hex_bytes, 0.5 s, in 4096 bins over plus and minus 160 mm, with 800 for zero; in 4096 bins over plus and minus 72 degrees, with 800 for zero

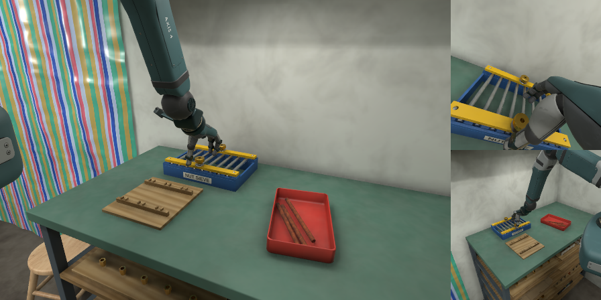R -72 315 775, -14 96 22, 68 -7 73, 82, tips 15 -2 125, 24 95 126, 7 95 125. Base. Camera 393, 0 36 93, 100 0 0

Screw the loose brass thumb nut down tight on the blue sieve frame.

83086C7FC81F6E868525C800800800800800800800800800800800800
